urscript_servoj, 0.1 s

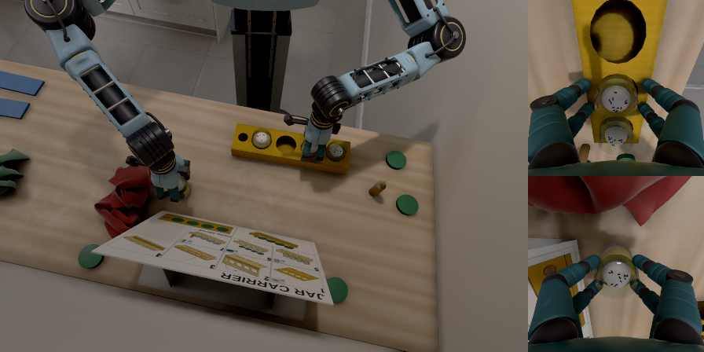R joints 77 43 -96 84 -98 74 53, 519 -230 917, 0 0 -100, -98 18 0, 38, tips 19 -26 130, 19 28 131, -19 27 131, -19 -26 130. L joints 51 43 -72 112 61 -91 54, 403 138 920, 0 0 -100, -98 18 0, 62, tips 19 39 131, 19 -39 131, -19 -39 131, -19 40 131. Torso joints 792. Base. Camera 800 -33 1648, -39 4 -92, 1 100 4
servoj([1.3402, 0.7580, -1.6778, 1.4647, -1.7153, 1.2896, 0.9183]) # right
rq_move(168) # right
set_thumb([0.019, -0.026, 0.130]) # right
set_index([0.019, 0.028, 0.131]) # right
set_middle([-0.019, 0.027, 0.131]) # right
set_ring([-0.019, -0.026, 0.130]) # right
servoj([0.8951, 0.7444, -1.2608, 1.9566, 1.0565, -1.5918, 0.9487]) # left
rq_move(113) # left
set_thumb([0.019, 0.039, 0.131]) # left
set_index([0.019, -0.039, 0.131]) # left
set_middle([-0.019, -0.039, 0.131]) # left
set_ring([-0.019, 0.040, 0.131]) # left
set_torso([0.792])
set_base([0.000, 0.000, 0.0000])

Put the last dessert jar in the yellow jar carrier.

servoj([1.3412, 0.7586, -1.6775, 1.4663, -1.7159, 1.2903, 0.9195]) # right
rq_move(202) # right
set_thumb([0.019, -0.012, 0.126]) # right
set_index([0.019, 0.005, 0.124]) # right
set_middle([-0.019, 0.006, 0.124]) # right
set_ring([-0.019, -0.007, 0.124]) # right
servoj([0.8941, 0.7456, -1.2611, 1.9577, 1.0547, -1.5897, 0.9491]) # left
set_thumb([0.018, 0.039, 0.131]) # left
set_index([0.019, -0.040, 0.130]) # left
set_middle([-0.019, -0.040, 0.131]) # left
set_ring([-0.019, 0.043, 0.131]) # left
set_base([0.000, 0.000, 0.0004])
